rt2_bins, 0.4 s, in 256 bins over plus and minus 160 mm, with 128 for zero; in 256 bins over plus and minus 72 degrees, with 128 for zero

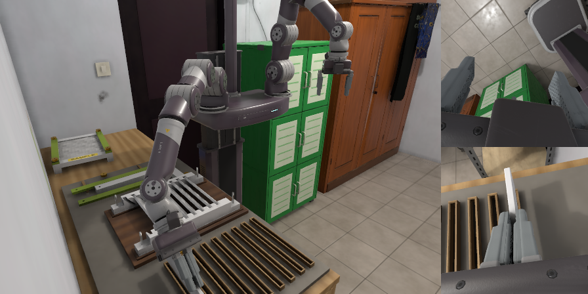R 563 -588 89, 73 0 -68, 0 -100 0, 7. L 328 209 354, 0 0 -100, -71 -70 0, 94. Base. Camera 948 -782 592, -75 53 -39, 58 81 -2

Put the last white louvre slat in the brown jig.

0 84 122 158 140 128 128 255 128 128 128 128 128 128 0 128 128 128
